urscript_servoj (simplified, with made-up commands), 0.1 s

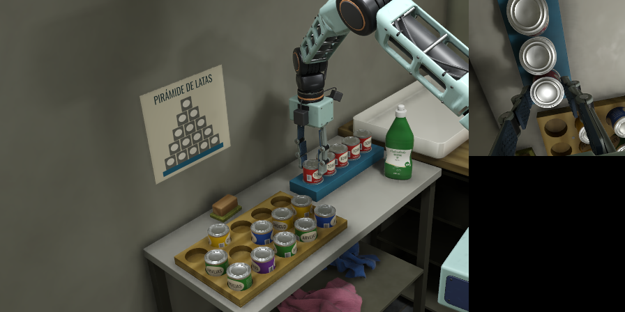R joints 4 51 -27 83 27 52 56, 568 -209 82, 0 0 -100, -100 9 0, 49. Torso joints 329. Camera -126 871 795, 59 -66 -47, -78 -62 -9
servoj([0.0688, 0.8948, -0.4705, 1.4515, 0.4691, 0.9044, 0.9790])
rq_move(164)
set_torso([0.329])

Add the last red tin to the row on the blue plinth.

servoj([0.0685, 0.8939, -0.4706, 1.4526, 0.4690, 0.9035, 0.9789])
rq_move(132)
